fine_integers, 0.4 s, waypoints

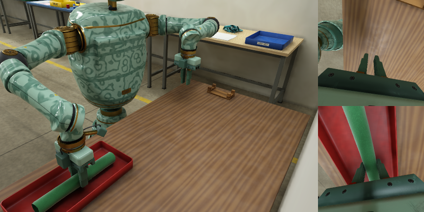R 535 -477 33, 1 0 -100, 99 12 1, 32. L 413 145 114, 0 0 -100, 100 9 0, 18. Base. Camera 1047 -684 571, -60 62 -50, 71 70 2
53489,-47725,3287,20804,23399,49,3242,41257,14547,11421,21179,23200,-14,1771,0,0,0

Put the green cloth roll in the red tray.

52420,-47726,2586,20815,23414,46,2242,41200,14632,11425,21173,23195,-15,1771,15,8,5
